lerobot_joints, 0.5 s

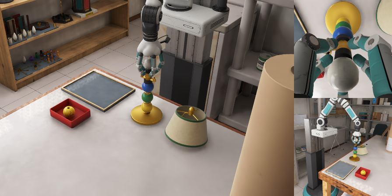R joints -19 25 115 0 40 -3, 511 153 248, 0 0 -100, 93 37 0, 38, tips 0 -27 147, 26 -8 147, 16 22 147, -16 22 147, -26 -8 147. Torso joints 897. Base. Camera 1581 910 1005, -67 -48 -57, -60 80 4
{"j1.pos": -18.6, "j2.pos": 25.0, "j3.pos": 114.9, "j4.pos": 0.0, "j5.pos": 40.1, "j6.pos": -3.3, "grip.pos": 24, "thumb_x.pos": 0.0, "thumb_y.pos": -27.1, "thumb_z.pos": 147.0, "index_x.pos": 25.6, "index_y.pos": -8.2, "index_z.pos": 146.8, "middle_x.pos": 16.1, "middle_y.pos": 21.8, "middle_z.pos": 146.9, "ring_x.pos": -16.1, "ring_y.pos": 21.9, "ring_z.pos": 147.0, "little_x.pos": -25.8, "little_y.pos": -8.4, "little_z.pos": 146.7, "t1.pos": 897.4, "forward.pos": 0.0, "left.pos": 0.0, "turn_left.pos": 0.0}

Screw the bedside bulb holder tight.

{"j1.pos": -18.7, "j2.pos": 25.0, "j3.pos": 114.9, "j4.pos": -0.1, "j5.pos": 40.0, "j6.pos": -64.0, "grip.pos": 24, "thumb_x.pos": 0.0, "thumb_y.pos": -27.1, "thumb_z.pos": 147.0, "index_x.pos": 25.5, "index_y.pos": -8.1, "index_z.pos": 146.9, "middle_x.pos": 16.1, "middle_y.pos": 21.7, "middle_z.pos": 146.9, "ring_x.pos": -16.3, "ring_y.pos": 22.3, "ring_z.pos": 146.8, "little_x.pos": -25.9, "little_y.pos": -8.3, "little_z.pos": 145.9, "t1.pos": 897.4, "forward.pos": 0.0, "left.pos": 0.0, "turn_left.pos": 0.0}
